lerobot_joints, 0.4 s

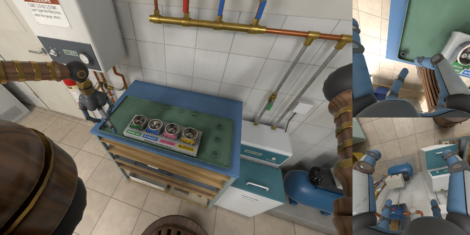R joints 1 96 83 95 -96 -96 -130, 516 -704 260, 0 0 -100, 84 54 0, 195, tips 0 -110 179, 109 0 179, 0 109 179, -109 0 179. L joints 89 106 -111 114 -82 65 -9, 494 578 101, 0 -1 -100, 88 -48 0, 31, tips 0 25 179, 146 0 158, 0 -25 179, -145 0 158. Torso joints 348. Base. Camera 110 26 710, 63 21 -75, 32 -95 0
{"right_j1.pos": 1.5, "right_j2.pos": 95.5, "right_j3.pos": 83.1, "right_j4.pos": 95.2, "right_j5.pos": -96.1, "right_j6.pos": -96.4, "right_j7.pos": -130.2, "right_grip.pos": 100, "right_thumb_x.pos": 0.0, "right_thumb_y.pos": -109.6, "right_thumb_z.pos": 178.9, "right_index_x.pos": 109.4, "right_index_y.pos": 0.0, "right_index_z.pos": 179.0, "right_middle_x.pos": 0.0, "right_middle_y.pos": 109.4, "right_middle_z.pos": 179.0, "right_ring_x.pos": -109.4, "right_ring_y.pos": 0.0, "right_ring_z.pos": 179.0, "left_j1.pos": 89.3, "left_j2.pos": 106.2, "left_j3.pos": -110.7, "left_j4.pos": 114.5, "left_j5.pos": -82.0, "left_j6.pos": 64.6, "left_j7.pos": -8.6, "left_grip.pos": 16, "left_thumb_x.pos": 0.0, "left_thumb_y.pos": 25.5, "left_thumb_z.pos": 178.7, "left_index_x.pos": 145.6, "left_index_y.pos": 0.0, "left_index_z.pos": 157.6, "left_middle_x.pos": 0.2, "left_middle_y.pos": -25.2, "left_middle_z.pos": 178.7, "left_ring_x.pos": -145.4, "left_ring_y.pos": 0.0, "left_ring_z.pos": 157.8, "t1.pos": 348.1, "forward.pos": 0.0, "left.pos": 0.0, "turn_left.pos": 0.0}

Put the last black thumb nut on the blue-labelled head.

{"right_j1.pos": 1.5, "right_j2.pos": 95.5, "right_j3.pos": 83.1, "right_j4.pos": 95.2, "right_j5.pos": -96.1, "right_j6.pos": -96.3, "right_j7.pos": -130.2, "right_grip.pos": 100, "right_thumb_x.pos": 0.0, "right_thumb_y.pos": -109.6, "right_thumb_z.pos": 178.9, "right_index_x.pos": 109.4, "right_index_y.pos": 0.0, "right_index_z.pos": 179.0, "right_middle_x.pos": 0.0, "right_middle_y.pos": 109.4, "right_middle_z.pos": 179.0, "right_ring_x.pos": -109.4, "right_ring_y.pos": 0.0, "right_ring_z.pos": 179.0, "left_j1.pos": 89.8, "left_j2.pos": 103.7, "left_j3.pos": -113.8, "left_j4.pos": 111.9, "left_j5.pos": -85.4, "left_j6.pos": 62.8, "left_j7.pos": -11.5, "left_grip.pos": 16, "left_thumb_x.pos": 0.0, "left_thumb_y.pos": 25.6, "left_thumb_z.pos": 178.7, "left_index_x.pos": 145.5, "left_index_y.pos": 0.0, "left_index_z.pos": 157.7, "left_middle_x.pos": 0.2, "left_middle_y.pos": -25.5, "left_middle_z.pos": 178.7, "left_ring_x.pos": -145.7, "left_ring_y.pos": 0.0, "left_ring_z.pos": 157.5, "t1.pos": 348.2, "forward.pos": 0.1, "left.pos": 0.0, "turn_left.pos": 0.0}
